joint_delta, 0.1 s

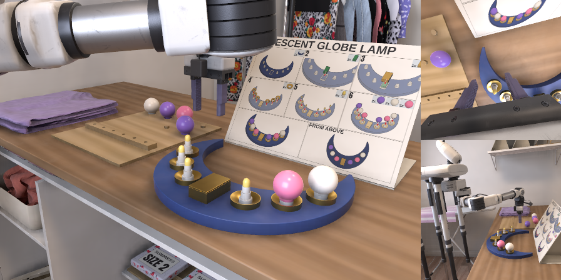R joints 60 95 -86 112 -84 92 51, 696 -33 117, -1 -1 -100, 3 -100 1, 60. Torso joints 611. Base. Camera 72 -578 337, 71 61 -34, 66 -75 1

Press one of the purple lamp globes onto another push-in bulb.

R415504491456499493540500 B500500500
